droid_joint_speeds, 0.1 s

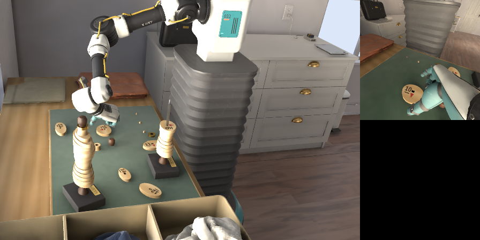R joints -23 71 86 104 -100 -96, 125 -508 74, -50 -6 -86, -14 99 1, 62, tips 15 -6 125, 15 99 125, 6 43 74, -10 40 66, -21 39 60. Torso joints 382. Base. Camera 1446 -690 822, -82 31 -47, 30 95 11

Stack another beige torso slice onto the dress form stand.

[0.06, -0.18, -0.10, -0.20, -0.06, -0.07, 0.35, 0.000, 0.000, 0.000, 0.000, 0.000, 0.000, 0.000, 0.000, 0.000, 0.000, 0.000, 0.000, 0.000, 0.000, 0.000, 0.000, 0.000, 0.000, 0.00]
